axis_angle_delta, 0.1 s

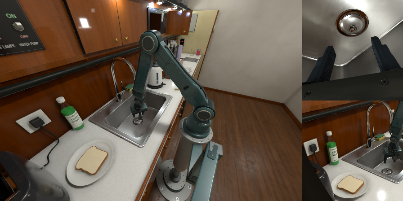R 400 -24 130, 28 -23 -93, 64 77 0, 60. Camera 59 423 695, 36 -71 -61, -89 -45 0

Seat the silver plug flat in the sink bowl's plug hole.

position: -1.9 1.6 4.0; rotation: 0.44 0.90 -0.06 0.8
